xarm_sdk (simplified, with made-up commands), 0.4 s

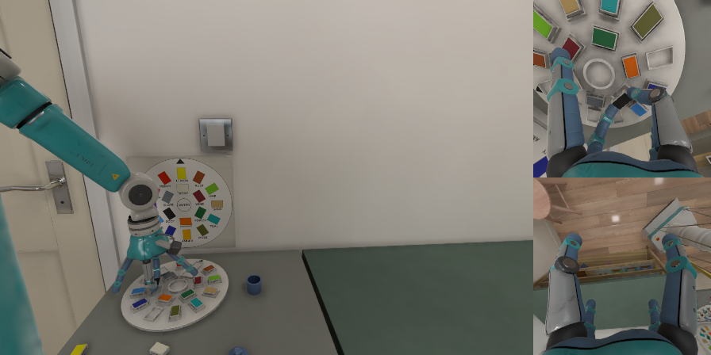R 360 -454 404, 0 0 -100, 0 100 0, 126, tips 0 -73 123, 72 0 123, 0 72 123, -72 0 123. L 263 592 35, 4 -2 -100, -44 -90 0, 22, tips 0 18 123, 85 0 118, 0 -17 123, -79 0 121. Base. Head 49 15. Camera 137 70 399, 64 73 -25, 75 -66 0
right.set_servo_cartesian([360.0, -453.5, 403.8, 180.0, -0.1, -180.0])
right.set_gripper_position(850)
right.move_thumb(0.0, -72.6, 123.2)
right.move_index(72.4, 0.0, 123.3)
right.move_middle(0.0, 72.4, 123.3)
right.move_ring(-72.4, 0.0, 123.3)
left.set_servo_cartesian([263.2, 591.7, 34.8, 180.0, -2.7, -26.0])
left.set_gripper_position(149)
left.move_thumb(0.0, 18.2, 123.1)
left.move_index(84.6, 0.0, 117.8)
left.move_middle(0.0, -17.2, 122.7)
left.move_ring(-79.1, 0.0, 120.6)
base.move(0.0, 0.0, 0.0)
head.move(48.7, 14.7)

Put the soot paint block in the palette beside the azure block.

left.set_servo_cartesian([262.7, 591.8, 25.4, 180.0, -2.6, -26.5])
left.set_gripper_position(49)
left.move_thumb(0.0, 9.1, 118.4)
left.move_index(85.5, 0.0, 117.3)
left.move_middle(0.0, -3.7, 116.4)
left.move_ring(-78.7, 0.0, 120.8)
